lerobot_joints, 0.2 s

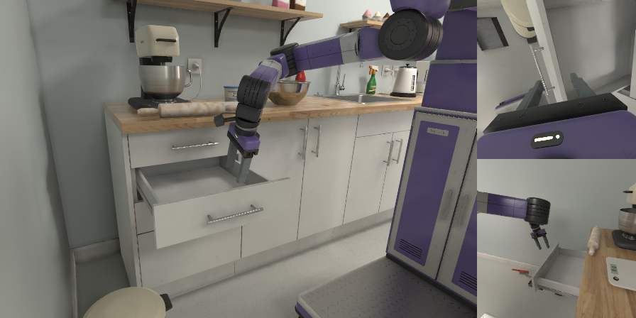R joints 79 83 -109 120 -120 91 47, 677 -248 798, 0 -33 -94, -2 -94 33, 67. Torso joints 370. Camera 1090 494 1107, -47 -83 -30, -87 49 2
{"j1.pos": 79.2, "j2.pos": 82.9, "j3.pos": -109.3, "j4.pos": 120.5, "j5.pos": -120.2, "j6.pos": 90.9, "j7.pos": 46.9, "grip.pos": 61, "t1.pos": 369.6}

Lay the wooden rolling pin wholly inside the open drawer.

{"j1.pos": 85.0, "j2.pos": 86.2, "j3.pos": -103.3, "j4.pos": 118.9, "j5.pos": -112.4, "j6.pos": 88.5, "j7.pos": 37.7, "grip.pos": 64, "t1.pos": 369.0}
